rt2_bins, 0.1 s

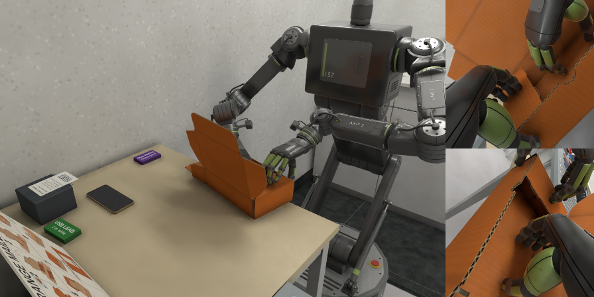R 504 -125 823, 31 -3 -95, 17 99 3, 60, tips 15 10 125, 21 84 126, 4 84 126, -12 84 122, -27 86 109. L 472 7 865, 41 6 -91, -85 39 -35, 75, tips 15 -1 124, 21 -91 125, 4 -91 125, -12 -85 121, -27 -83 111. Base. Camera 1205 486 1402, -65 -61 -44, -68 73 -2

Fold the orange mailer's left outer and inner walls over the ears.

0 127 128 124 128 128 128 97 128 128 128 128 128 128 128 128 128 128 128 128 128 128 128 128 128 128 128 128 128 60 128 128 128 128 128 128 128 128 128 128 128 128 128 128 128 128 128 128
